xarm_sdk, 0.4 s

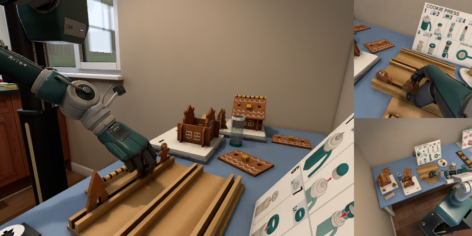R 479 -321 57, 17 37 -92, 91 -41 0, 21, tips 15 29 124, 24 64 125, 7 65 125, -10 40 66, -21 39 60. Base. Camera 622 -772 308, -12 96 -25, 99 13 2
arm.set_servo_cartesian([478.9, -320.7, 56.6, 179.9, -23.7, 65.9])
arm.set_gripper_position(186)
arm.move_thumb(14.8, 28.6, 124.3)
arm.move_index(24.1, 64.5, 124.9)
arm.move_middle(6.7, 64.6, 124.9)
arm.move_ring(-9.8, 39.9, 65.8)
arm.move_little(-21.4, 38.8, 59.5)
base.move(0.0, 0.0, 0.0)

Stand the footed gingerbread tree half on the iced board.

arm.set_servo_cartesian([479.0, -320.7, 56.7, 179.8, -23.7, 65.9])
arm.set_gripper_position(76)
arm.move_thumb(14.9, 35.8, 124.3)
arm.move_index(24.1, 57.8, 125.0)
arm.move_middle(6.7, 56.8, 125.0)
arm.move_ring(-9.8, 39.8, 65.8)
arm.move_little(-21.4, 38.8, 59.7)
